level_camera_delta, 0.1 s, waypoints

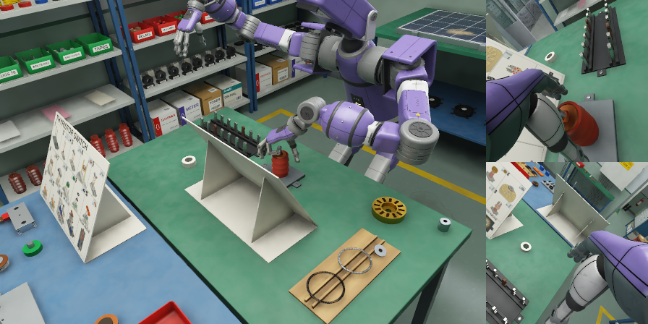R -219 457 1393, 0 100 0, -58 0 -81, 96, tips 15 -12 123, 21 106 124, 4 106 125, -13 107 122. L 71 714 1022, 0 100 1, 94 0 -34, 96, tips 15 12 123, 24 -106 124, 7 -106 125, -10 -40 66. Base. Camera 794, -4 58 81, 100 7 0

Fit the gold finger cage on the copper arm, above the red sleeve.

R500500500500501500500 L500470500t500501500i500501500m500500500r500500500 B500500500
